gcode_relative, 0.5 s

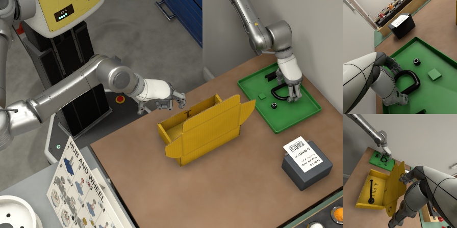R 565 -31 327, 0 0 -100, 55 84 0, 104, tips 9 -10 133, 26 112 135, 7 113 135, -11 43 72. L 677 464 19, 0 0 -100, -97 26 0, 63, tips 12 -11 134, 26 -90 135, 6 -90 135, -11 -44 66. Base. Camera 1267 -539 1646, -42 33 -85, 68 73 -5

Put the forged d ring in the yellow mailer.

T1 G91 G1 X0.6 Y0.6 Z-0.3
T2 G91 G1 X-0.3 Y-2.3 Z40.0 A0.0 B0.1 C-0.2 S48.0
T2 M100 (thumb) -1.0 5.8 2.0
T2 M100 (index) -0.4 -3.3 0.9
T2 M100 (middle) 0.9 -2.9 1.0
T2 M100 (ring) 0.0 -1.7 -4.8
